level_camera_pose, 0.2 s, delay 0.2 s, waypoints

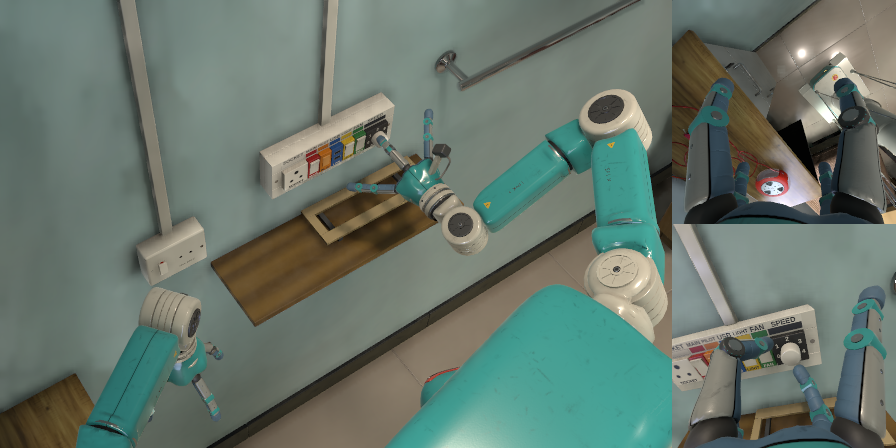R 151 1219 1039, -57 0 82, 42 86 30, 36, tips 0 -25 123, 91 0 113, 0 24 123, -93 0 111. L -172 1322 627, 0 100 0, 68 0 73, 126, tips 0 73 123, 73 0 123, 0 -73 123, -73 0 123. Base. Camera 1431, 4 81 58, 100 -5 0
R538805510443500582542586530036t500500500i500500500m500500500r500500500 L457830407500600500568500573126t500500500i500500500m500500500r500500500 B500500500

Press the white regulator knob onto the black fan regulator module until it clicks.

R535802512441499580541586531036i505500496r497500498
